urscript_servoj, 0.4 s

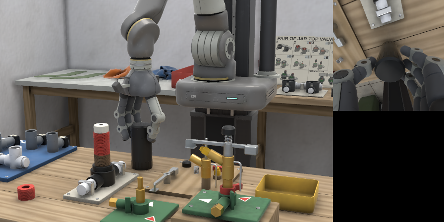R joints 13 11 -4 135 -9 40 85, 410 -105 106, 0 0 -100, -39 -92 0, 57, tips 0 -38 177, 30 34 182, 0 42 180, -30 33 181. Torso joints 777. Camera 1680 459 456, -91 -35 -21, -36 93 -1
servoj([0.2290, 0.1893, -0.0627, 2.3556, -0.1639, 0.6912, 1.4894])
rq_move(160)
set_thumb([0.000, -0.038, 0.177])
set_index([0.030, 0.034, 0.182])
set_middle([0.000, 0.042, 0.180])
set_ring([-0.030, 0.033, 0.181])
set_torso([0.777])

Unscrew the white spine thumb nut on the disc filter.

servoj([0.2311, 0.1920, -0.0624, 2.3566, -0.1605, 0.6879, 1.4858])
rq_move(1)
set_thumb([0.000, -0.093, 0.176])
set_index([0.030, 0.121, 0.159])
set_middle([0.000, 0.091, 0.179])
set_ring([-0.030, 0.116, 0.164])
